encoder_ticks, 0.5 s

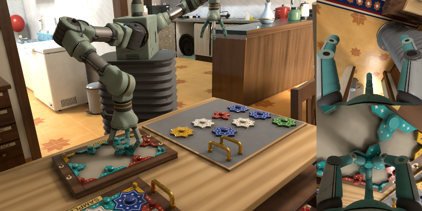R joints 64 118 -101 102 -101 65 103, 112 -658 29, -1 0 -100, 77 64 0, 17, tips 0 -19 131, 14 6 131, -14 7 131. L joints 118 50 -95 112 -109 122 -69, 420 242 299, 0 0 -100, 0 -100 0, 142, tips 0 82 147, 71 -41 147, -71 -41 147. Torso joints 340. Base. Camera 395 -1505 507, -18 92 -34, 98 17 -6
2776,3394,904,3207,897,2783,3221,17,0,-19,131,14,6,131,-14,7,131,3389,2613,970,3322,808,3436,1268,142,0,82,147,71,-41,147,-71,-41,147,340,0,0,2048

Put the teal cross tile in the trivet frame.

2778,3389,894,3204,898,2773,3224,25,0,-22,131,17,8,132,-17,8,132,3390,2613,970,3323,808,3436,1268,142,0,82,147,71,-41,147,-71,-41,147,340,0,0,2048
